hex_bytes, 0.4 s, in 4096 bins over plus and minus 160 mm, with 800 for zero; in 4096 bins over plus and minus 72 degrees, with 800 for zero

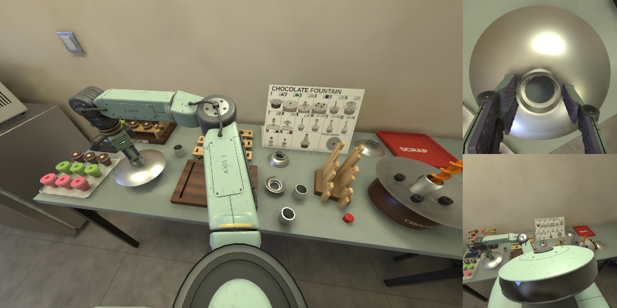R -378 449 417, 4 100 5, 70 1 -71, 53. Base. Camera 550, 0 71 70, 100 0 0

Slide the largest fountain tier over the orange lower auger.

B01AE262480980B7C89F4800800800
